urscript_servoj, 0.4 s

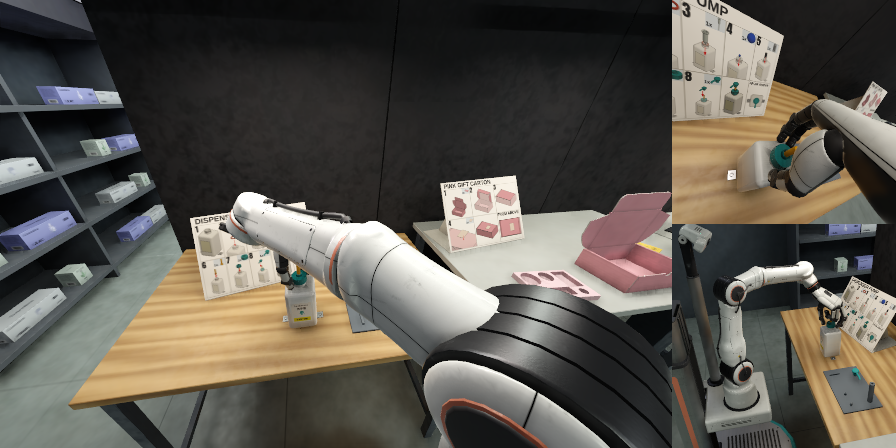R joints -33 -2 103 -60 80 55, 550 182 922, 0 -1 -100, 84 -55 1, 52, tips 21 29 176, 34 103 177, 9 103 178, -14 57 94, -30 55 85. Torso joints 280. Base. Camera 31 144 1374, 87 -13 -48, -14 -99 0
servoj([-0.5803, -0.0323, 1.8008, -1.0473, 1.3892, 0.9618])
rq_move(157)
set_thumb([0.021, 0.029, 0.176])
set_index([0.034, 0.103, 0.177])
set_middle([0.009, 0.103, 0.178])
set_ring([-0.014, 0.057, 0.094])
set_little([-0.030, 0.055, 0.085])
set_torso([0.280])
set_base([0.000, 0.000, 0.0000])

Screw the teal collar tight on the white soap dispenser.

servoj([-0.4244, -0.1856, 1.9558, -0.6004, 0.9154, 0.3583])
rq_move(156)
set_middle([0.009, 0.104, 0.178])
set_ring([-0.014, 0.057, 0.093])
set_base([0.000, 0.000, -0.0004])
